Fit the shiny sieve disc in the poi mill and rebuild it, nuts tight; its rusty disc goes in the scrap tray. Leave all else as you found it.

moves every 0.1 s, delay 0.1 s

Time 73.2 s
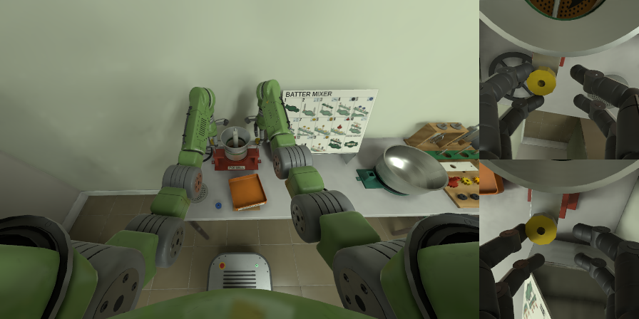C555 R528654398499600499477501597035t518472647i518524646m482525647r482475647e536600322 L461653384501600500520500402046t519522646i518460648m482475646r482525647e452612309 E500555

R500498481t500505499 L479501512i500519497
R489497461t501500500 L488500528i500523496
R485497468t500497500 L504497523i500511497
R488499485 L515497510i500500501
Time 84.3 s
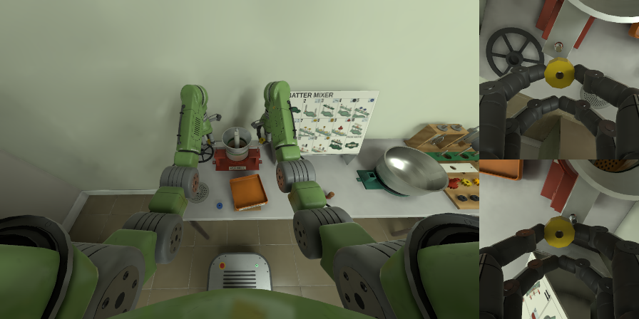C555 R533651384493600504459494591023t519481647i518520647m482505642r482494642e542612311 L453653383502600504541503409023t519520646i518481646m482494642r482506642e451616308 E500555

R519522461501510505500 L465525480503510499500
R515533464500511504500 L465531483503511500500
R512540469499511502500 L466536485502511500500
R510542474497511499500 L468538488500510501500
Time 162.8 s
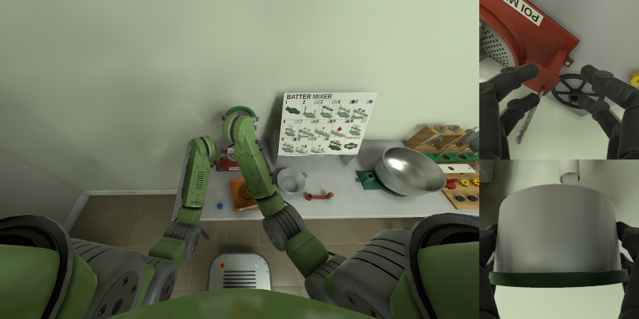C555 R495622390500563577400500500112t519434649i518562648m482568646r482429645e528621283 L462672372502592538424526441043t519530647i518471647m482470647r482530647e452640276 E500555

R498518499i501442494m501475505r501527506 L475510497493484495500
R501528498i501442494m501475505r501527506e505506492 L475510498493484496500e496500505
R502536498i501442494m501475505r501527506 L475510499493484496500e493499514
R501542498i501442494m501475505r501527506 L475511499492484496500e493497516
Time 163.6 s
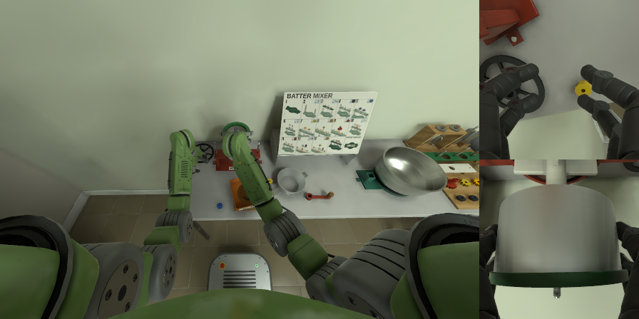C555 R494651390499564577400501498112t519434649i518562648m482568646r482429645e532630276 L440681372501598518462517409043t519530647i518471647m482470647r482530647e445636286 E500555

R501528498m501475505r501527506 L475510499493483498500
R501522498m501475505r501527506 L475510499493484499500
R500517498m501475505r501527506 L477509499493485500500
R500513498m501475505r501527506 L480508499494486500500
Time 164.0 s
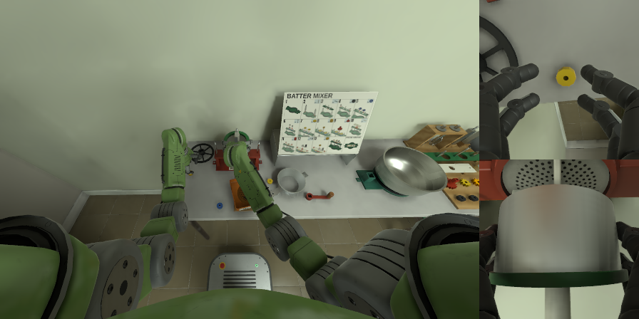C555 R494663390499564577400501498112t519434649i518562648m482568646r482429645e533633275 L429686371500600507487507401043t519530647i518471647m482470647r482530647e441633292 E500555

R501508499 L484506500496489500500
R501503499 L490504499497493500500
R501499498 L495501499499496501500
hold
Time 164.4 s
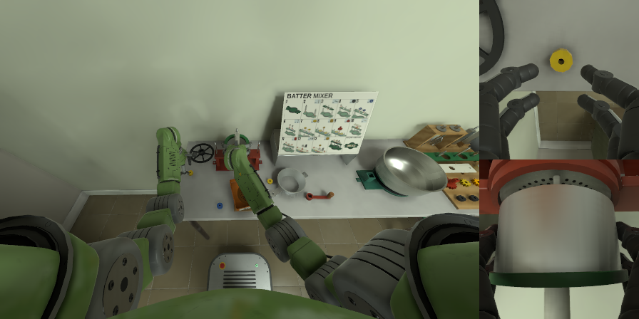C555 R494667390499564577400501498112t519434649i518562648m482568646r482429645e533634275 L423689371500600500502500400043t519530647i518471647m482470647r482530647e439631295 E500555

L501499498500500500500
hold
R501498499
hold
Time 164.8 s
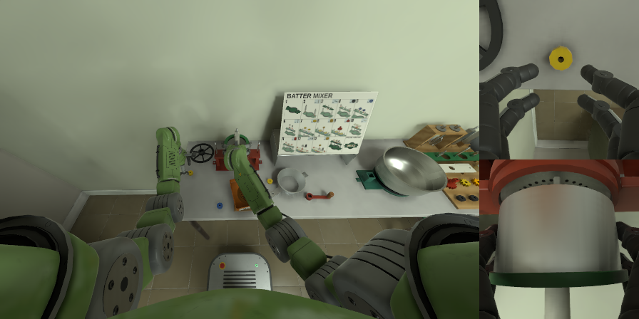C555 R494666390499564577400501498112t519434649i518562648m482568646r482429645e533634275 L422689371500600500502500400043t519530647i518471647m482470647r482530647e439631296 E500555

hold
R502498499 L502498499
hold
R502498499
hold
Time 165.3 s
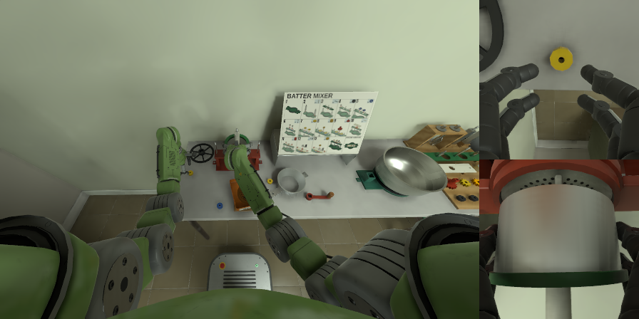C555 R494666390499564577400501498112t519434649i518562648m482568646r482429645e533634275 L423689371500600500502500400043t519530647i518471647m482470647r482530647e439631296 E500555

hold
hold
R500500499
R500502498
R500503498
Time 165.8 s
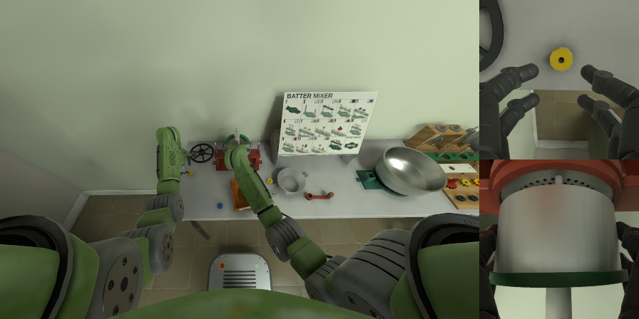C555 R494667390499564577400501498112t519434649i518562648m482568646r482429645e533634275 L423689371500600500502500400043t519530647i518471647m482470647r482530647e439631296 E500555

R501504498
R501504498500500501500
R501504498
R501503499500500500500
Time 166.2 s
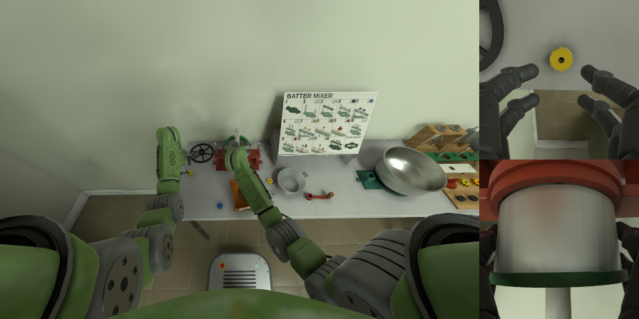C555 R494670390499564577400500498112t519434649i518562648m482568646r482429645e533634274 L423689371500600500502500400043t519530647i518471647m482470647r482530647e439631296 E500555

R501502499
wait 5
R501500498
hold
hold
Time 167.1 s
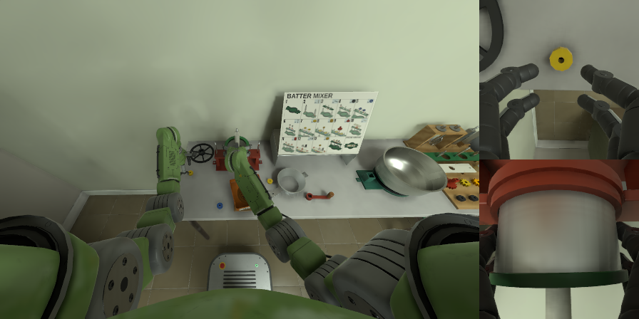C555 R494670390499564577400500498114t519434648i518563648m482570646r482428645e533635275 L423689372500600500502500400043t519530647i518471647m482470647r482530647e439631296 E500555

Rt500519503i500470502m500487504r501514504
Rt501500500i500500501m500500501r500500501
Rt500499500i500501500m500501500r500499500
Rt500499500i500501500m500500501r500499501
Rt499499500i500501500m500499501r500500501
R501500499t500498500i500502500m500500501r500500501
Rt499491497i500511498m500505499r500497500
Rt500487494i500515495m500511496r500492497
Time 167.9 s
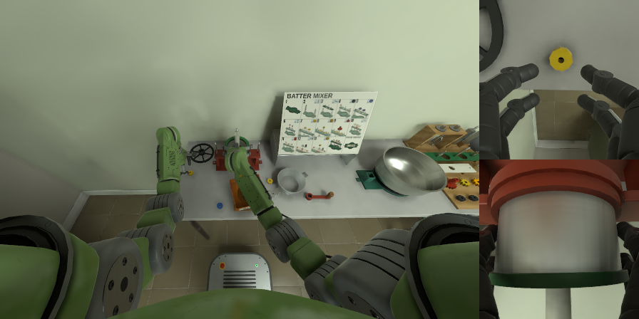C555 R494670390499564577400500498123t519429648i518568647m482575645r482422644e533635275 L423689372500600500502500400043t519530647i518471647m482470647r482530647e439631296 E500555

Ri500513495m500511496
Rr500495497
Ri500504498m500501499r500499499
Rm500497501r500501501
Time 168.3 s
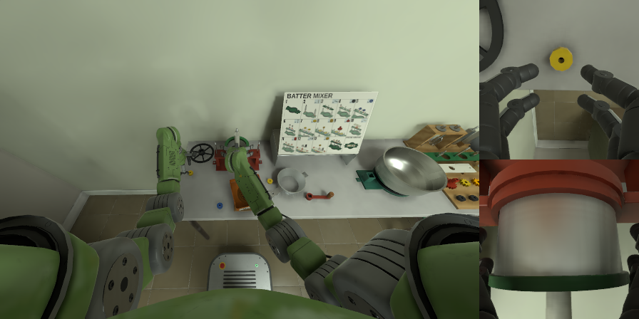C555 R494671390499564577400500498126t519418642i518582642m482583642r482416641e533635275 L423689371500600500502500400043t519530647i518471647m482470647r482530647e439631296 E500555

Rr500502501
hold
R501497497
R501493493
R501488487
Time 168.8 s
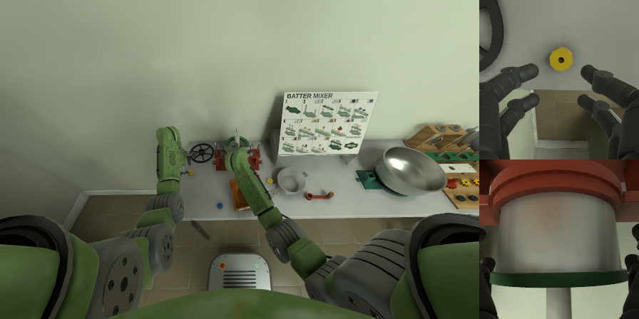C555 R494668388499564577400500498126t519418642i518582642m482582642r482418642e533635273 L423689371500600500502500400043t519530647i518471647m482470647r482530647e439631296 E500555

R501483481
R501479477
R501478476
R503481478499500500500t500495496i500505496m500505496r500495496
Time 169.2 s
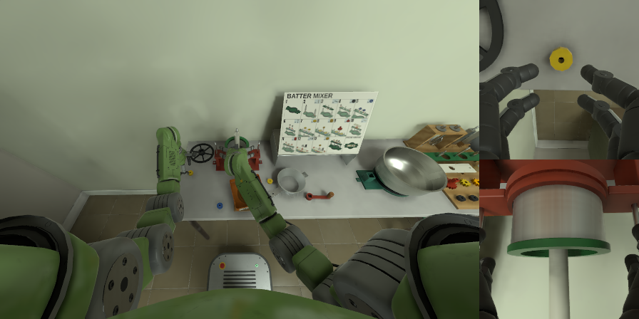C555 R494660379498564577400500498126t519418642i518582642m482582642r482418642e536635267 L423689372500600500502500400043t519530647i518471647m482470647r482530647e439631296 E500555

R507486482497499499500t500491493i500509493m500509493r500491493e505494491 Le500500501
R516492485494498498500
R528499486490496496500
R538503486487494496500
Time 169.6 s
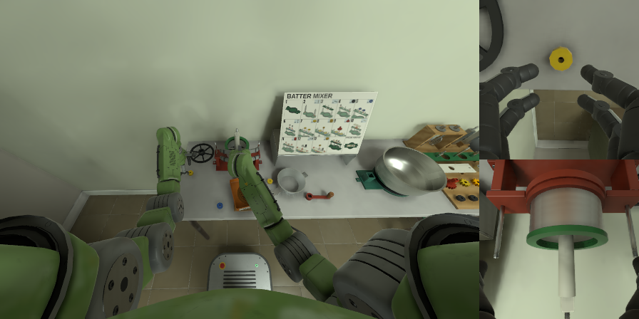C555 R501658373498571571400503494126t519410636i518590636m482591636r482410636e540633263 L423689372500600500502500400043t519530647i518471647m482470647r482530647e439632296 E500555

R544505486485493495500
R547507486484492495500
R548508486484492495500
R548510487483492495500
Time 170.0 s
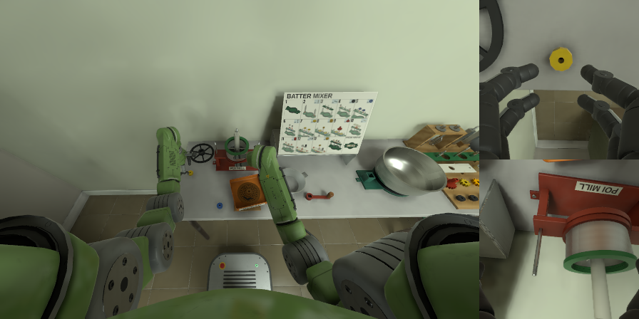C555 R523662366496587549402507479126t519409635i518591635m482591635r482409635e544630262 L423689372500600500502500400043t519530647i518471647m482470647r482530647e439632296 E500555

R547511487483492495500
R547512488484491495500
R548513488484491495500
R548514489484491495500e508485519 Le500500501
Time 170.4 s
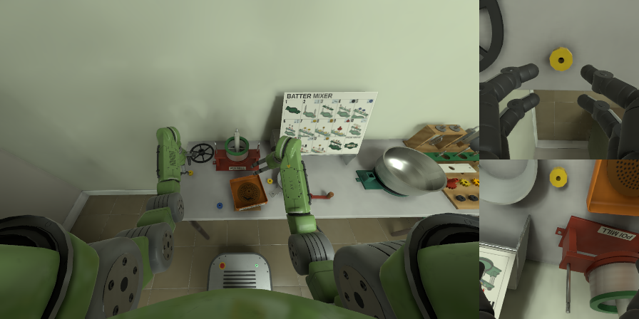C555 R544668360496596527407507464126t519409635i518591635m482591635r482409635e547626267 L423689372500600500502500400043t519530647i518471647m482470647r482530647e439632296 E500555

R547516490484491495500
R544515491485491496500
R540513492486492497500
R531510494489494498500
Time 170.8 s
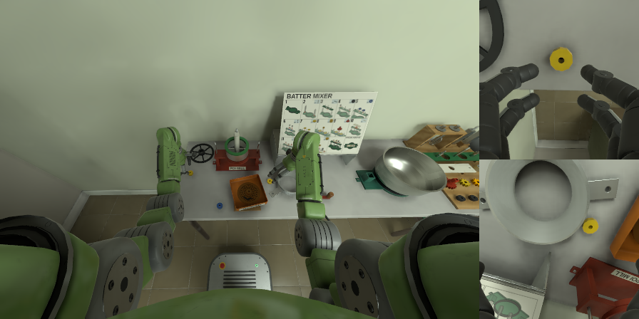C555 R562675356499600505413501451126t519409635i518591635m482591635r482409635e551621276 L423689372500600500502500400043t519530647i518471647m482470647r482530647e438632296 E500555

R520506496493496498500
R510503497
R504500497499500499500
hold
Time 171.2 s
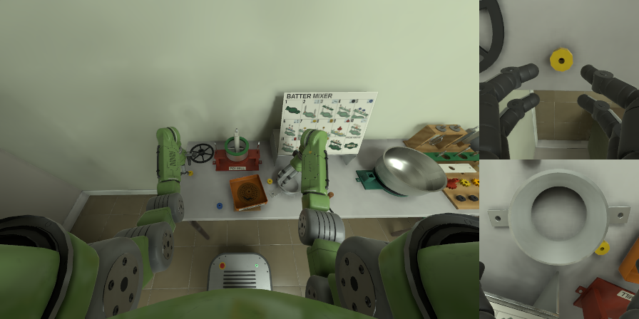C555 R566676355500600500414500449126t519409635i518591635m482591635r482409635e553619279 L423689371500600500502500400043t519530647i518471647m482470647r482530647e438632296 E500555

hold
hold
R500500500
R500501500
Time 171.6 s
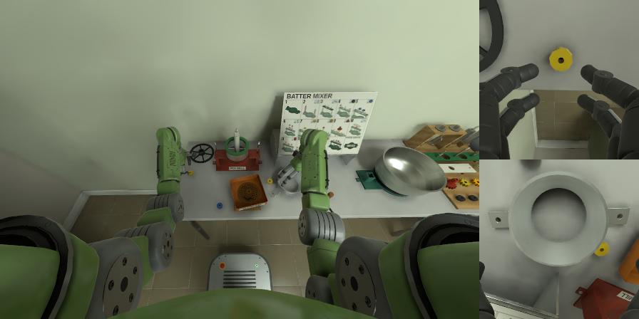C555 R566676355500600500414500449126t519409635i518591635m482591635r482409635e553619279 L423689372500600500502500400043t519530647i518471647m482470647r482530647e439632296 E500555

R500503499
R500507499
R500515499
R500521499
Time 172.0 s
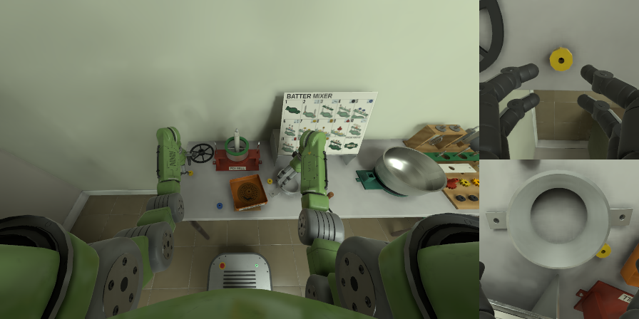C555 R566680355500600500414500449126t519409635i518591635m482591635r482409635e553621279 L423689372500600500502500400043t519530647i518471647m482470647r482530647e439632296 E500555

R500522499
R501520499
R500518499
R500516499
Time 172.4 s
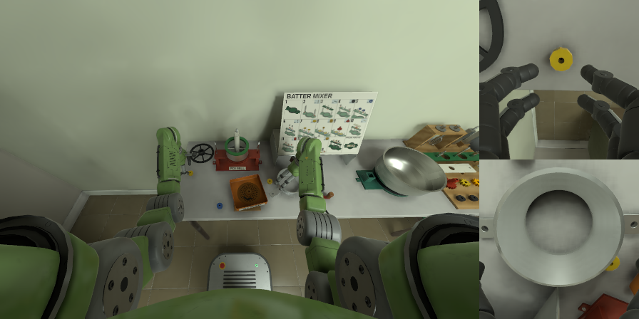C555 R566690355500600500414500449126t519409635i518591635m482591635r482409635e553624279 L423689371500600500502500400043t519530647i518471647m482470647r482530647e438632296 E500555

R500512499
R500508499
R500504499
hold
